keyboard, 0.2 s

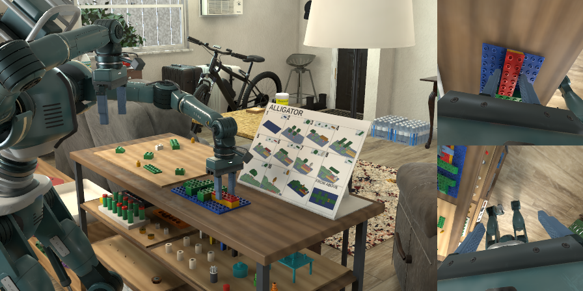R -274 263 1242, 0 100 0, -18 0 -98, 110. L 13 553 1415, 0 100 0, -78 0 -62, 40. Base. Camera 590, 0 27 96, 100 1 0

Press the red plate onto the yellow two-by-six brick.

L> r1 z6
